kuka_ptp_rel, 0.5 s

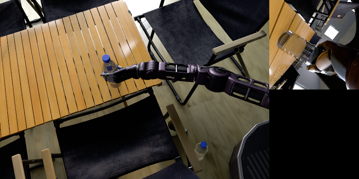R joints 72 55 -50 35 71 -16 -92, 659 -632 556, 49 -85 -20, 86 50 -3, 46, tips 12 10 104, 17 70 105, 3 69 105, -10 69 102, -24 89 85. Torso joints 128. Camera 673 21 1520, -8 -48 -88, -94 32 -9

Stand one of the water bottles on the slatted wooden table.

PTP_REL {A1 0.12, A2 -0.29, A3 0.12, A4 -0.70, A5 1.15, A6 0.12, A7 -1.46}
GRIP(57.9)
SET_thumb({thumb_x -2.0, thumb_y -44.8, thumb_z 9.6})
SET_index({index_x 0.5, index_y 30.7, index_z 3.4})
SET_middle({middle_x -0.7, middle_y 20.5, middle_z 2.2})
SET_ring({ring_x -0.4, ring_y 14.7, ring_z 0.5})
SET_little({little_x -0.1, little_y 7.7, little_z -5.6})
